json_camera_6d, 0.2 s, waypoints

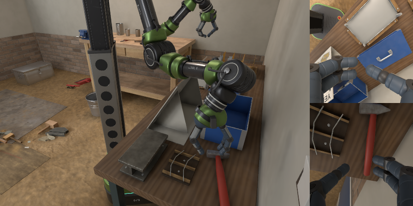R 175 143 587, 14 91 39, 99 -11 -10, 41, tips 0 -30 146, 12 28 147, -12 28 147. L 307 -394 1133, 2 87 49, 97 -14 21, 13, tips 0 16 129, 12 -14 130, -12 -14 130. Base. Camera 551, -2 -87 -50
{"right": {"position": [0.175, 0.143, 0.587], "rotation": [0.045, -0.396, 0.917, 0.989, -0.115, -0.098], "gripper": 0.041, "thumb": [0.000, -0.030, 0.146], "index": [0.012, 0.028, 0.147], "middle": [-0.012, 0.028, 0.147]}, "left": {"position": [0.307, -0.394, 1.133], "rotation": [-0.254, -0.475, 0.843, 0.967, -0.139, 0.213], "gripper": 0.013, "thumb": [0.000, 0.016, 0.129], "index": [0.012, -0.014, 0.130], "middle": [-0.012, -0.014, 0.130]}, "base": [0.000, 0.000, 0.000]}

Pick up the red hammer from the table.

{"right": {"position": [0.178, 0.146, 0.586], "rotation": [0.044, -0.397, 0.917, 0.990, -0.105, -0.093], "gripper": 0.042, "thumb": [0.000, -0.030, 0.146], "index": [0.012, 0.029, 0.147], "middle": [-0.012, 0.029, 0.147]}, "left": {"position": [0.311, -0.391, 1.131], "rotation": [-0.253, -0.477, 0.842, 0.967, -0.138, 0.213], "gripper": 0.013, "thumb": [0.000, 0.016, 0.129], "index": [0.012, -0.014, 0.131], "middle": [-0.012, -0.014, 0.131]}, "base": [0.001, -0.001, 0.000]}
